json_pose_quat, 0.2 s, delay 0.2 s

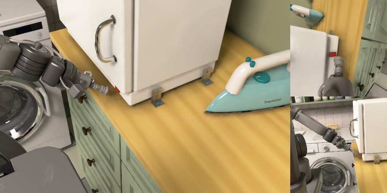R 275 -308 916, -28 -77 -58, -33 64 -69, 40. Camera -277 -56 1457, 61 -41 -68, -53 -84 3
{"arm": {"position": [0.275, -0.308, 0.916], "rotation": [0.202, 0.093, -0.883, 0.414], "gripper": 0.040}}

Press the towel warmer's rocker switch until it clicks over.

{"arm": {"position": [0.271, -0.331, 0.906]}}
